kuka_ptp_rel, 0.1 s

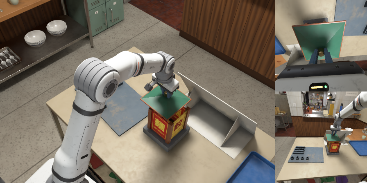R joints 2 23 101 -2 44 8, 627 -29 286, 21 -3 -98, 16 99 0, 21. Torso joints 557. Base. Camera -85 -384 1207, 53 38 -76, 59 -81 1

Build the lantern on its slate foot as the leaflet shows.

PTP_REL {A1 0.87, A2 0.16, A3 0.15, A4 0.29, A5 -0.34, A6 -1.06}
GRIP(0.2)
